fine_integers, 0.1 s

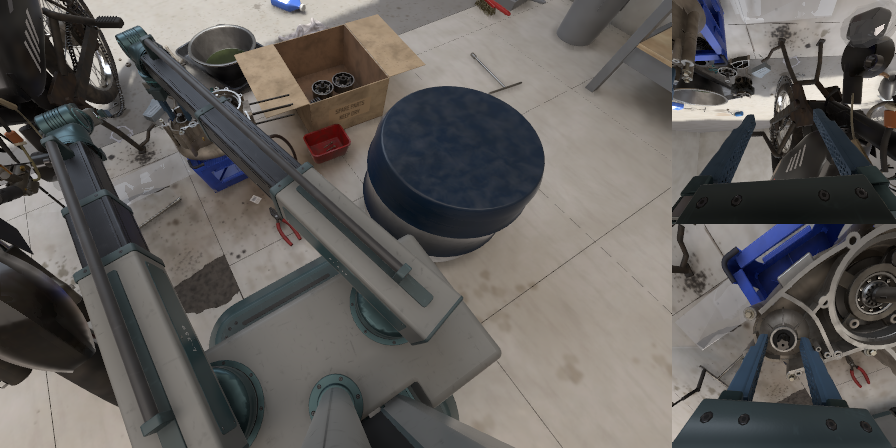R 898 39 309, 5 2 -100, -56 -83 -5, 44. L 878 248 407, 81 7 -59, -9 100 0, 80. Camera 15 -31 989, 38 -22 -90, -51 -86 0
89780,3947,30916,-29702,9107,-696,4365,87754,24812,40711,-1019,21975,486,8000

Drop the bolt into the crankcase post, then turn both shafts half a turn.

89570,3969,31267,-28873,9124,-2431,4365,87744,24827,40728,-1022,21982,486,8000
